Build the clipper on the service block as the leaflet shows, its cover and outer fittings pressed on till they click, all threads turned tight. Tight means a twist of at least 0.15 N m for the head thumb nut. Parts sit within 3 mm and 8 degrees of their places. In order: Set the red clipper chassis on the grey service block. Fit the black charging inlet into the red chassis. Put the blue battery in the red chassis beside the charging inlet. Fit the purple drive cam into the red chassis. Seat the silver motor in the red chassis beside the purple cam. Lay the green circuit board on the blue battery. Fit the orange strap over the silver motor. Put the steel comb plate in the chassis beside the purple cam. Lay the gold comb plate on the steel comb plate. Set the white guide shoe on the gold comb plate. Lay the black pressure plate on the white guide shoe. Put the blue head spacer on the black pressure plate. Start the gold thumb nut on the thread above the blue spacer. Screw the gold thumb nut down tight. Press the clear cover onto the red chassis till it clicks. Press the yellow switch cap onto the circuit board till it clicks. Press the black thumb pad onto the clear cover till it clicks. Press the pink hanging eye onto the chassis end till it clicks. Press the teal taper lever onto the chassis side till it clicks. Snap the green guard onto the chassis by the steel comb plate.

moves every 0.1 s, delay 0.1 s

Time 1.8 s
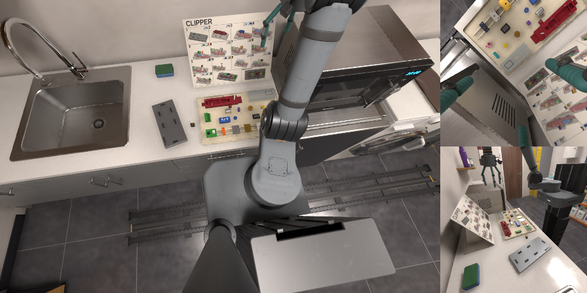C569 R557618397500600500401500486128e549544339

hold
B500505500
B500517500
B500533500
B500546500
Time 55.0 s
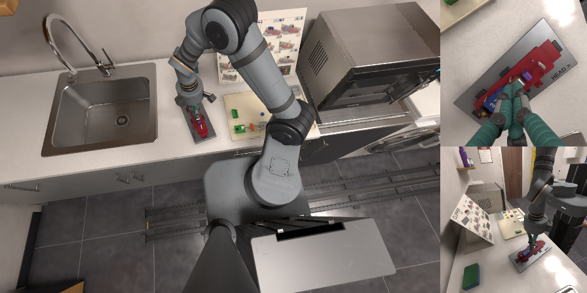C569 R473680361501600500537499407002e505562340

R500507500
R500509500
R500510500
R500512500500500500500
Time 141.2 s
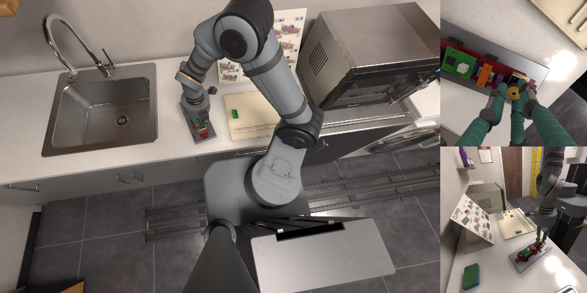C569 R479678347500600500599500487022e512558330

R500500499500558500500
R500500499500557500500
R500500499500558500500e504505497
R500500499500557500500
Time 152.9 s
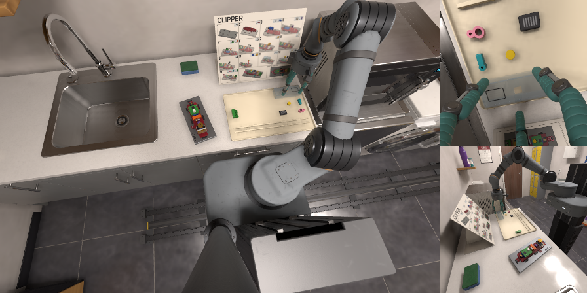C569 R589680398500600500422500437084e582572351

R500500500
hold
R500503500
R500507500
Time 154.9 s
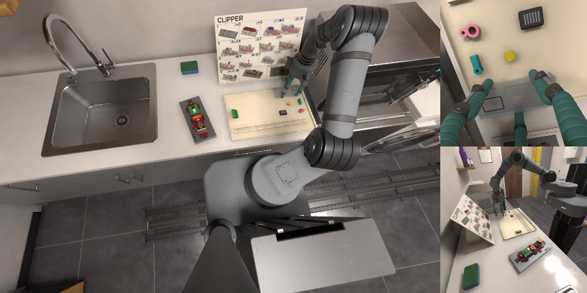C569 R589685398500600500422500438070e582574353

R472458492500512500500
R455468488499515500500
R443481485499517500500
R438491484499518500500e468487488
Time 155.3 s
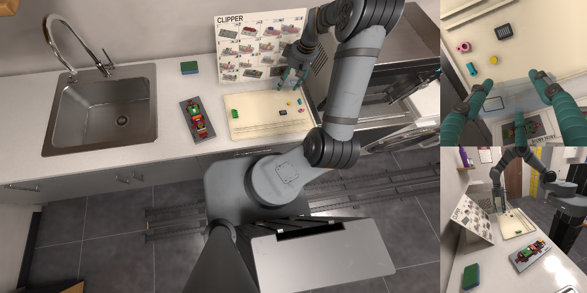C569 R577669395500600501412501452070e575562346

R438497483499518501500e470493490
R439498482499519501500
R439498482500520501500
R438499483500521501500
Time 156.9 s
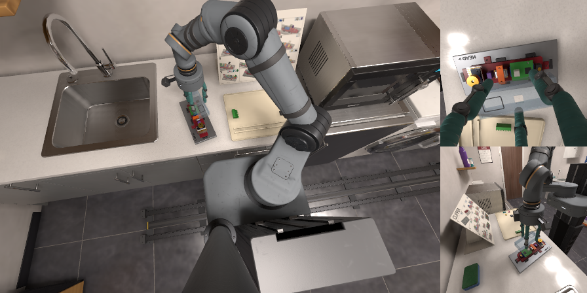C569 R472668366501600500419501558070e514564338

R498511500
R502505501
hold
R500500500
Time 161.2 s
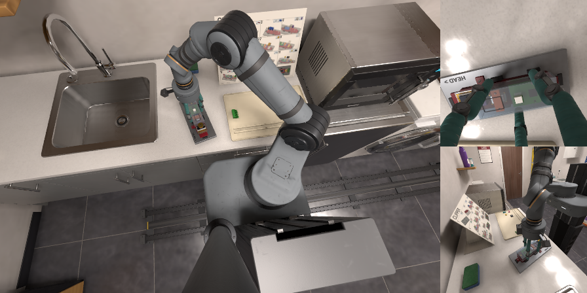C569 R468682366500600500422500563070e508572340

hold
hold
R500499500
R500492500
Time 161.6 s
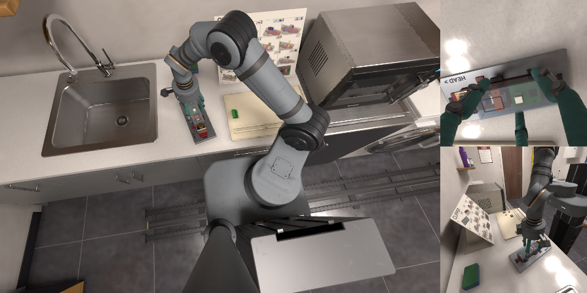C569 R468682366500600500422500563080e507572340

R501482500e506493497
R503467500500498500500e511486493
R508456501500495500460
R528464504500489499460
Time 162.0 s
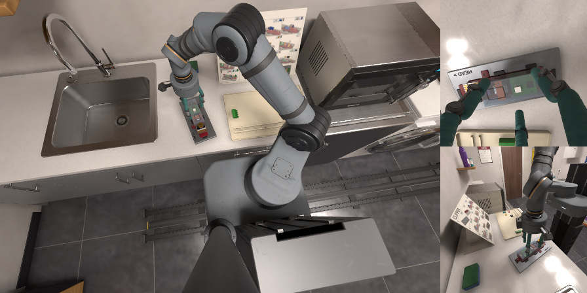C569 R469671366500600500421499561080e511568339

R548481508499483499460
R559493510499479500460
R561499511500477500464
R560502510500476499500
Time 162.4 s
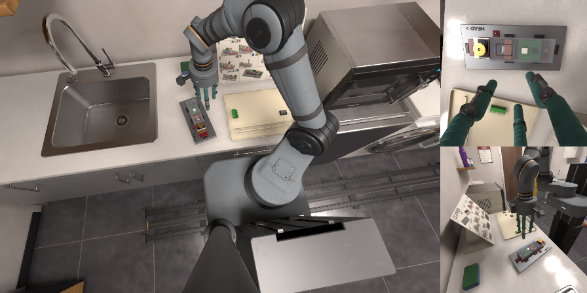C569 R490663369499600500407499537053e525558336

R559503509500474499500
R560503510500473499500
R561503510499473499500
R560503510499472499500
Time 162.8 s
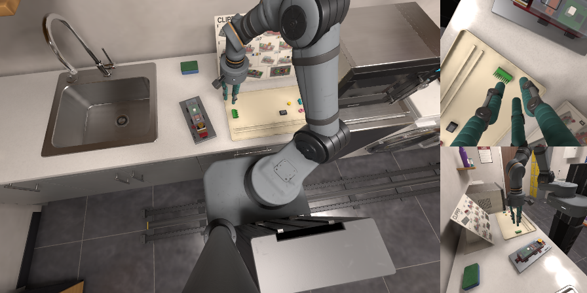C569 R517664373500600500400500499030e541554335

R559503510500471499500
R559502510500471500500
R560502509500472500500
R560503510501472499500e532504498
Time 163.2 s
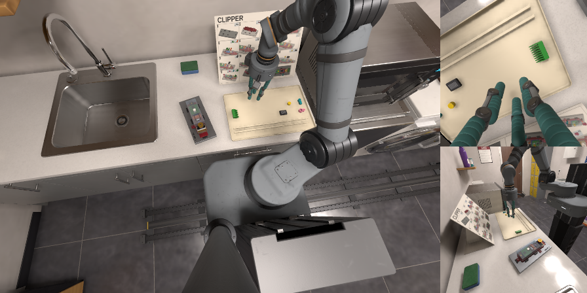C569 R543665377499600500410499457030e556553335

R560503510500473499500
R560504509500474499500
R559507510500474499500
R556515510501476499500
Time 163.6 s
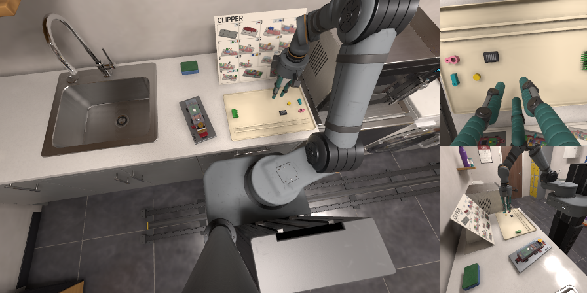C569 R570667381499600500434499425030e570555336

R551523508501478499500
R536530505500482499500
R519533504500487499500
R507527503501493499500
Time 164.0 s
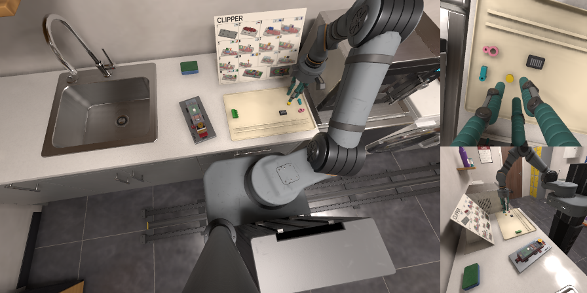C569 R589678384499600499459499409030e582563341

R501517501
R499508499
hold
hold
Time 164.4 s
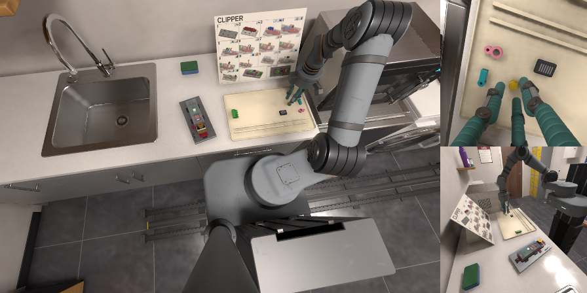C569 R590685384500600500463500407030e584568345

hold
R500506500
R500513500
R500513501
R500510501500500500470
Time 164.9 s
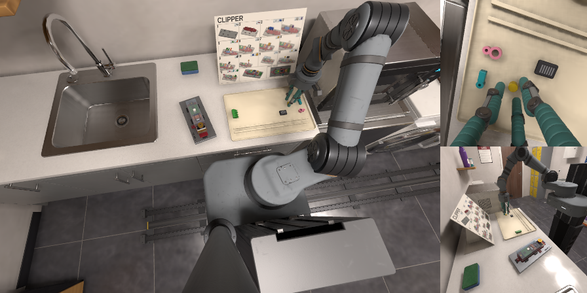C569 R590687384500600500463500407030e584569346

hold
hold
hold
hold
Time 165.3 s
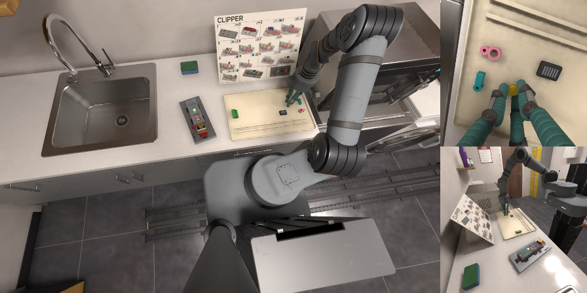C569 R590690385500600500463500407017e584571347

hold
hold
hold
R500499500
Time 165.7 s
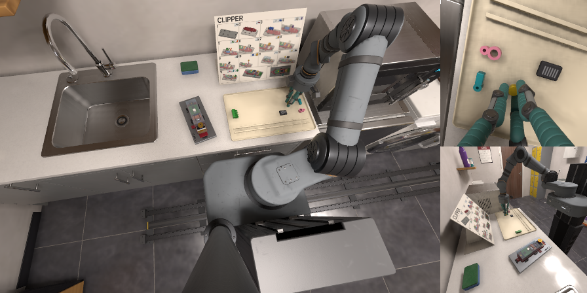C569 R590690384500600500463500407016e584571347

R500492500
R499482499e499492490
R492467498500505500500
R482457497500511500500
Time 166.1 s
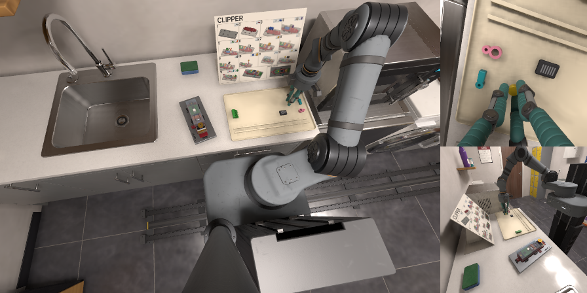C569 R590686384500600500463500407016e584569344

R464462495499514500500
R449474494499516500500
R441486493499517500500
R439494491499519501500
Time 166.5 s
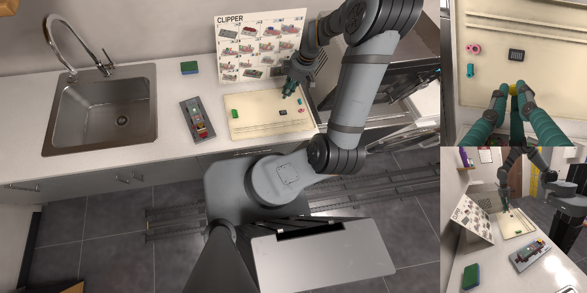C569 R575670383501600501445501417016e575558337

R439498490499520501500
R439498491500520501500
R439499491500521501500e468500499
R439498491500521501500e469504498
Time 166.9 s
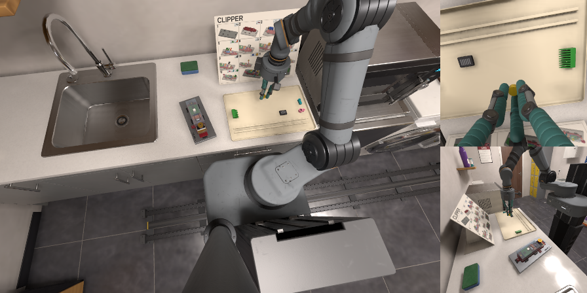C569 R548668379501600500423501436016e559555337

R439498491500521501500e467502500
R440498491500521501500e466501502
R440499492500521501500e467504501
R439499492500521501500e465507502
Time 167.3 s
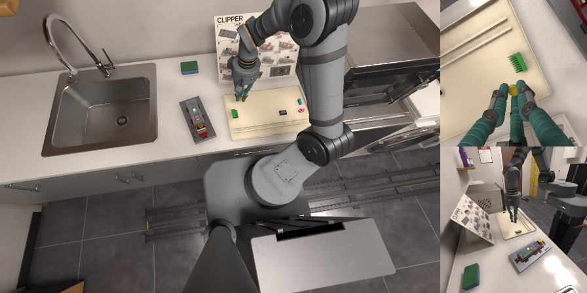C569 R521667375501600500407501464016e545555337

R439498491500520501500e465509502
R439498491500518500500
R439500491500517500500
R442504492500516501500
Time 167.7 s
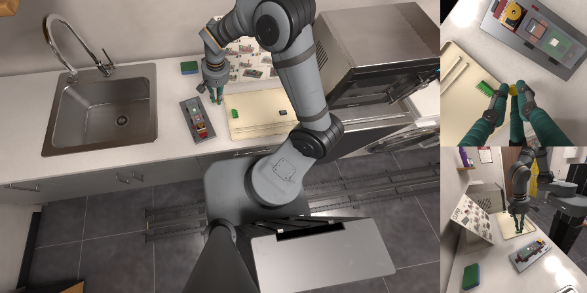C569 R494667371501600500400501493016e528559338

R451510493501513501500
R463514495501510501500
R480515497
R494514500500502501500
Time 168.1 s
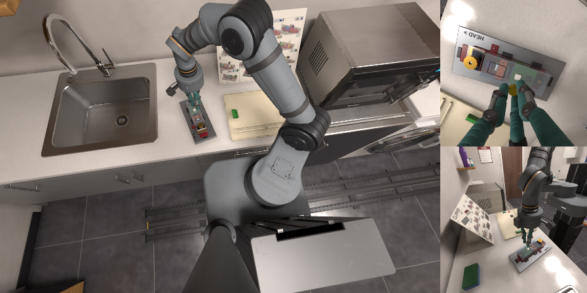C569 R472671368501600500401501514016e512565340

R500508501
R501502501500500501500
hold
hold
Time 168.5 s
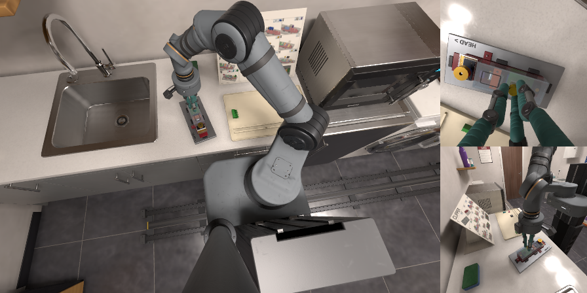C569 R470674368500600500401500516016e510568340

R500502499
R500505499
R500505500
R500504500
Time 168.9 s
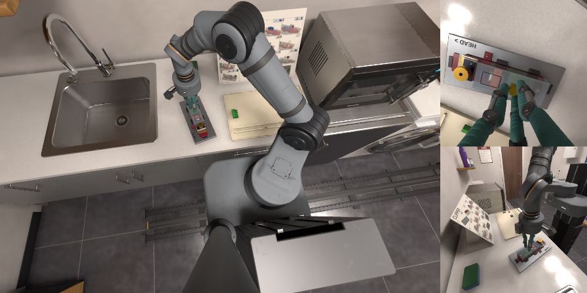C569 R470675368500600500401500515016e510568341

R500505500
R500506500
R500508500
R500511500
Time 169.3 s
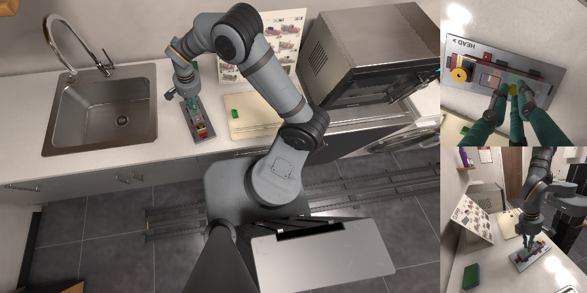C569 R470676368500600500401500515016e510569341

R500513500
R500515500
hold
hold
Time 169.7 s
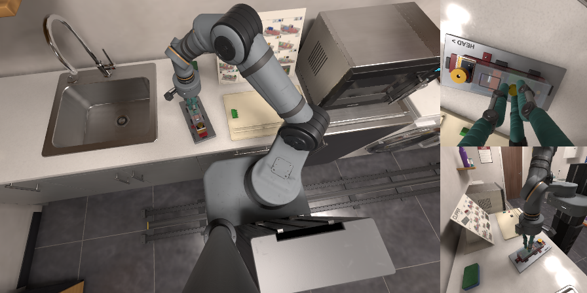C568 R469677369499600501401499516016e509569342

R500510500
R500505500
R500503500
R500501500500500500510
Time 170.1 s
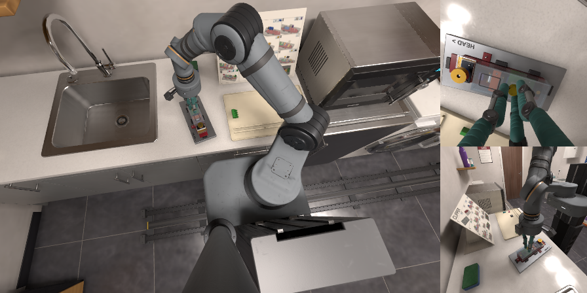C569 R470676368500600500401500516016e510569341

R500501500500500500500
hold
hold
R500498500
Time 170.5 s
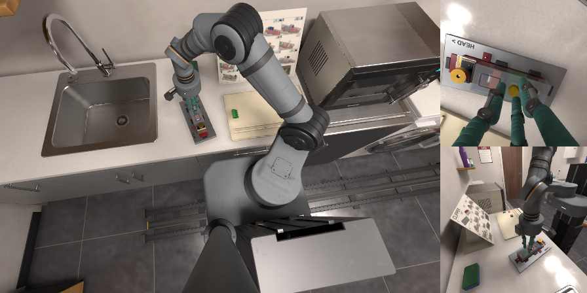C569 R470677368500600500401500516027e510569341

R501491500
R504484500500499500523
R521480500500496500500
R540481501500492500500
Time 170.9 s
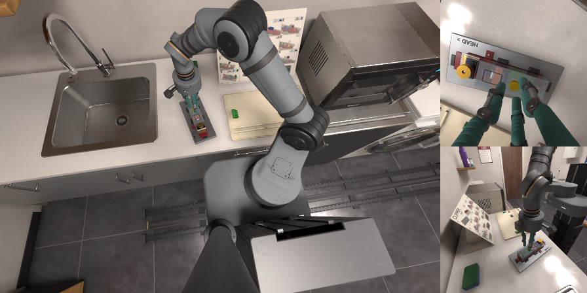C569 R472672368500600500401500514031e512566340

R553489501500490500500
R559497502500489500500
R560502501499488499500
R561503501499487499500
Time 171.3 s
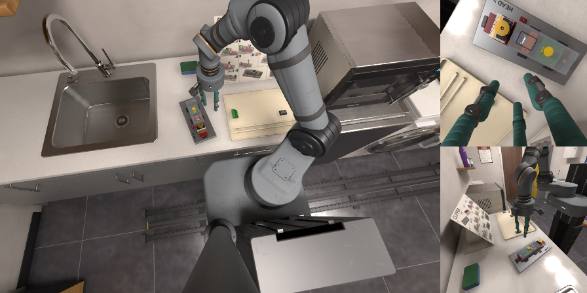C569 R495668368499600501400499498050e527558336

R561503501500486499500e538494494
R561503502500486499500e537495494
R561503501499486499500e535496495
R561503502500486500500
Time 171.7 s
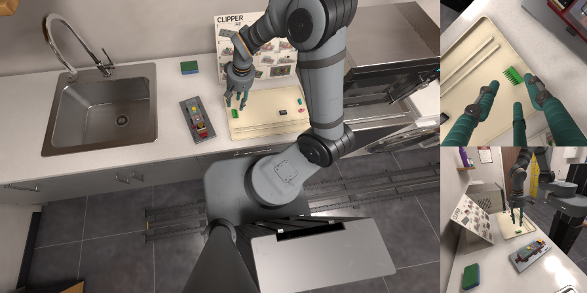C569 R523669369500600500403500477050e544555333

R560503501500486499500
R560503501500486499500
R560503502500486499500
R560504501500487499500
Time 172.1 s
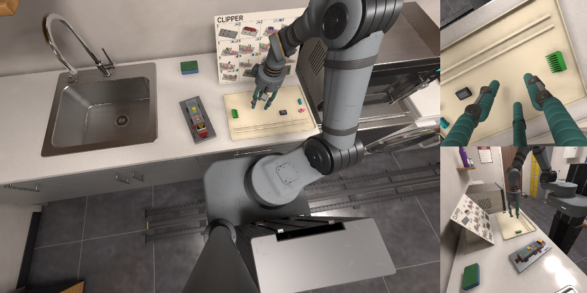C569 R550670369499600500410499457050e560553331

R559508502500488499500
R557514501500489499500
R544521501500491499500
R529526501500493499500e517520509
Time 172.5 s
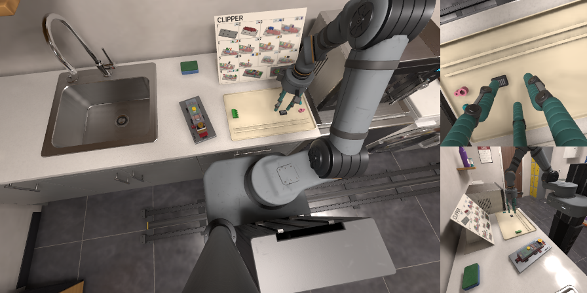C569 R575675369499600500419499442050e574555331

R514523501e508516509
R504515500e502510507
R499507501e499505504
hold
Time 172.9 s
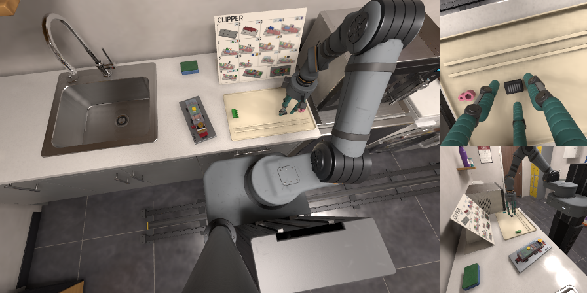C569 R581684369500600500421500438050e579562335

hold
hold
R500508500
R500516501
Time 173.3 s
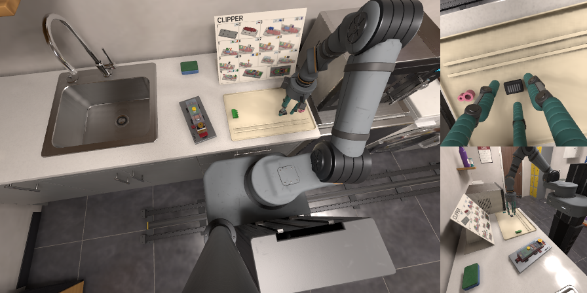C569 R581684369500600500421500438050e579562336

R501515501
R500510500500500500460
R500505500500500500460
R500502500500500500460
